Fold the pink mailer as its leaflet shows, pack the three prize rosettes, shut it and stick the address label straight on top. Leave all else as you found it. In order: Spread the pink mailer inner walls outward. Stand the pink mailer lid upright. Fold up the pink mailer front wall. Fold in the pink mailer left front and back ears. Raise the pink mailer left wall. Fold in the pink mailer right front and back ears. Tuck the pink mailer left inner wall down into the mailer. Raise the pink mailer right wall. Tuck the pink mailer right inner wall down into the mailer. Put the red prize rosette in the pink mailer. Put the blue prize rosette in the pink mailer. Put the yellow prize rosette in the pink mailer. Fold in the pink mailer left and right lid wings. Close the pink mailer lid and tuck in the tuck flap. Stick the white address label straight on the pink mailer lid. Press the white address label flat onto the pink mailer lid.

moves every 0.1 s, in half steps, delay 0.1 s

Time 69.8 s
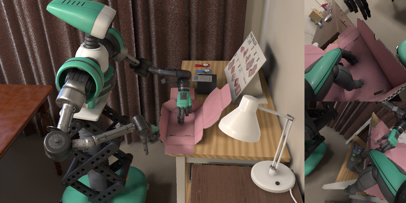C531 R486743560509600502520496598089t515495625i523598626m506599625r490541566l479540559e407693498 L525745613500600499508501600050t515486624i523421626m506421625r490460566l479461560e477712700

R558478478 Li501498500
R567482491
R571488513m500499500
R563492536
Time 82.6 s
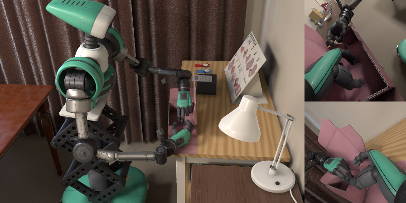C531 R523734584497507600598483505042t523525624i523582626m508582625r491541561l479540556e418729537 L526744613501600500508500600049t515485625i524422625m506420625r490460566l479461560e477712699

Rt492485501i500504500m499505501 Lt502495500
Rt491486501i500503500r500501499l500501499
Rt490487500m498502500r500501501l500501501 Li501496500
Rt490487500i500502500m498502500r500501502l500500502 Lm499501500
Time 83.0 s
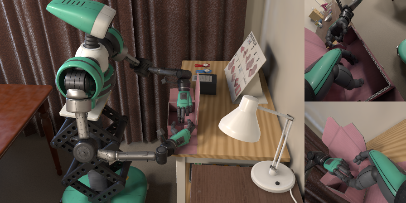C531 R523733584497507600598482505055t525518625i523588626m508588626r490541559l479540553e419729537 L526744614501600499508501600049t516485625i524422626m507420626r490460566l479461560e477712700

R500520500r500500503l500499502 Lt502496499
R500522500l500499502
R500522500r500500502
R500522500r500500502l501500502 Li500497500
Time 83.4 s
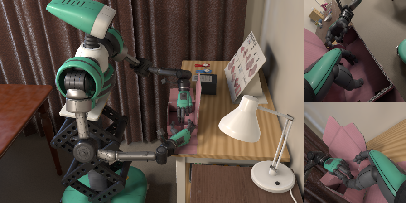C531 R523733584496507600598482505060t527515625i523590626m509590626r490541562l478540556e419729537 L526745613501600499508501600050t515485624i524421626m506420625r490460566l479461560e477712700

R500522497t488489500
hold
hold
R500522500r500499501 Li501496500
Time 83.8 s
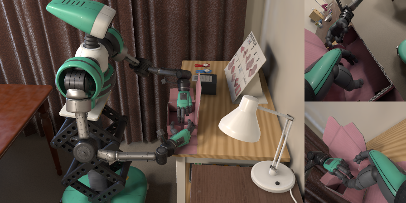C531 R523734584496507600598482505061t528513625i523590626m509590626r490541564l479540558e419729537 L526745613501600499509501600050t515486624i524421625m506420625r490460566l479461560e477712700

Rl500500501 Lt502496501
L504496499501500502500m500502500
R500524500t486491499 L503482500502500503500i500498500
L500466500t501498500i500501500m501501500
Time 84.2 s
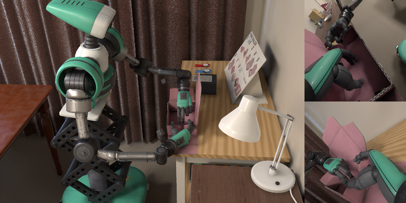C531 R523734584496507600598482505062t529513625i523590626m510590625r490540565l479539558e419729537 L526744614501600500509500600050t515484624i524418625m506420625r490460566l479461560e478712699

L498458501t499502500i499503500
L501448502t499504500m500499500
L502442503501498502500t499503500m500499500
R499524498 L504432509500494503500i500501500
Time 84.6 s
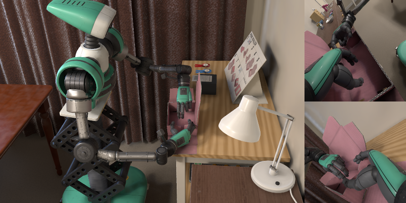C531 R524734584496507600598482505061t529514625i523590626m510590625r490540565l479540559e419729537 L525736614500600500509500600048t516484625i524420625m506421625r490460566l479461560e480710700

L505420521500492503500
L507424541500492503500
L508452570497496502500
L507482596491498501500
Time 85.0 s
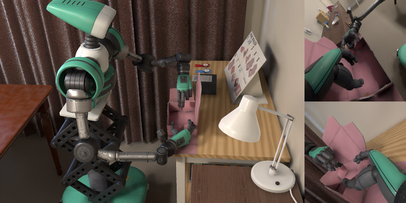C531 R524734584496507600598482505061t529514624i523590626m510590625r490540565l479540559e419729537 L526721619499600500504500600050t515485625i524421625m506421625r490460566l479461560e482706702

L507500613491500501500
L507502616491500501500
L508504615491500501500
L510506613488500501500
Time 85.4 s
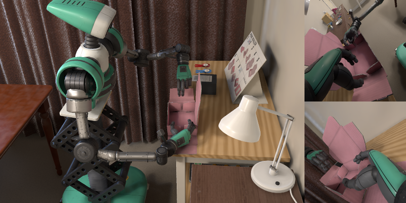C531 R524734584496507600598482505061t529514624i523590626m510590626r490540565l479540559e419729537 L527719639499600494503506600050t515485625i524421625m506421625r490460566l479461560e473703717

L509508612488502501500
L507510606484502502500
L509514595475500503500
L508520583467500502500
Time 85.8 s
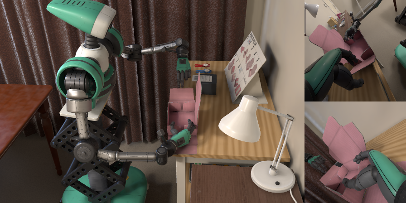C531 R524734584496507600598482505061t529514624i523590626m510590626r490540565l479540559e419729537 L528720661499599484504516599050t515485625i524421625m506421625r490460566l479461560e462700728

L507528571464500501500
L505540555468500500500
L504558527475500503500
L504574502482500503500
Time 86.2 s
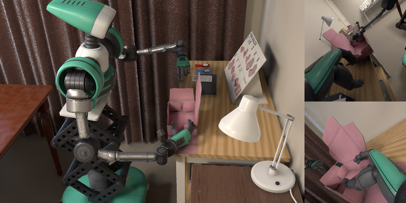C531 R524734584496507600598482505061t529514624i523590626m510590625r490540565l479540559e419729537 L529724676498592461503539592050t515485625i524421625m506421625r490460566l479461560e454702729

L503580490484502502500
L501570484488500501500
L500540473491500501500
L500508463496500501500
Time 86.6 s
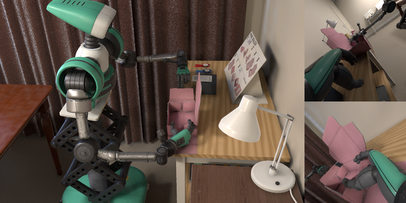C531 R524734584496507600598482505061t529514624i523590626m510590625r490540565l479540559e419729537 L529739675497587450503550587050t515485625i524421625m506421625r490460566l479461560e453709724

L501484460496500501500
L501474460496500501500
L501470460
L500470458
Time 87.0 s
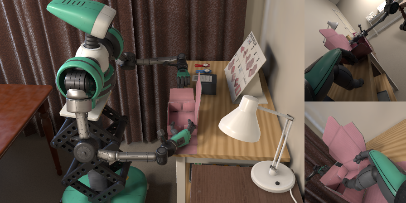C531 R524734584496507600598482505061t529514624i523590626m510590625r490540565l479540559e419729537 L529737667497585447503553585050t515485625i524421625m506421625r490460566l479461560e453711722

L500470458
L500474456
L501478453
L499482454
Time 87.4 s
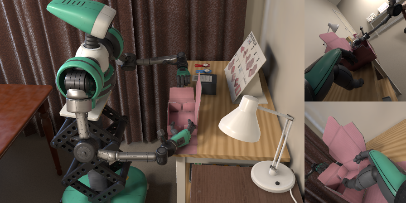C531 R524734584496507600598482505061t529514624i523590626m510590625r490540565l479540559e419729537 L528731659497584447503553584050t515485625i524421625m506421625r490460566l479461560e454712721

L501488460
L501492470
hold
hold
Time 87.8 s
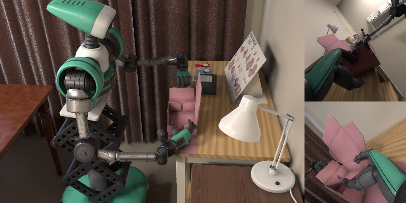C531 R524734584496507600598482505061t529514624i523590626m510590625r490540565l479540559e419729537 L528728651497584447503554584049t515485625i524421625m506421625r490460566l479461560e455713719

hold
L503502498
hold
L502500489497500500500e498498501
L499500478494498499500
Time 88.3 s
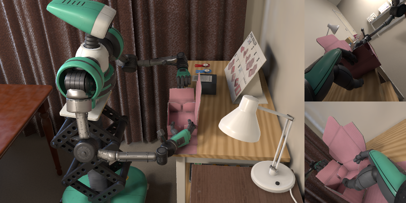C531 R524734584496507600598482505061t529514624i523590626m510590625r490540565l479540559e419729537 L528728651497584446503554584049t515485625i524421625m506421625r490460566l479461560e455713719

L497500465494498499500
L497502455494498499500
L498502450494498499500
L498506450494498499500
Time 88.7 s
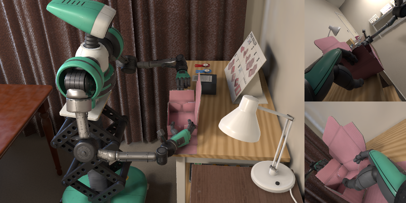C531 R524734584496507600598482505061t529514624i523590626m510590625r490540565l479540559e419729537 L527728643498582443502557582049t515485625i524421625m506421625r490460566l479461560e455715717

L501514453497500500500
L500524456501500502500
L503528459513500501500
L505526462524500500500i500496501
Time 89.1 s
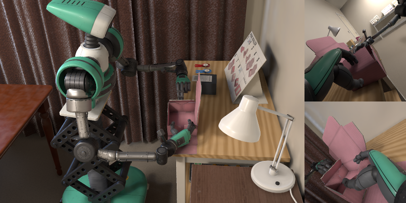C531 R524734584496507600598482505061t529514624i523590626m510590625r490540565l479540559e419729537 L526730635498581442502558581048t515485625i523423625m506421625r490460566l479461560e455717713

L505522469532500500500
L505518477536500499500
L504512485534500500500i500501500m500499501
L503506490529500499500
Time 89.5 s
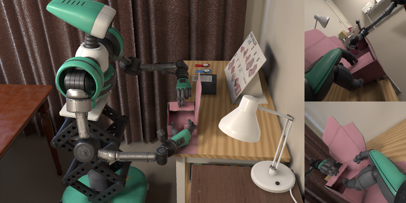C531 R524734584496507600598482505061t529514624i523590626m510590625r490540565l479540559e419729537 L526734630499592461503539592050t515485625i523420626m506420625r490460566l479461560e460715713

L504506495517498500500
hold
hold
L502502499
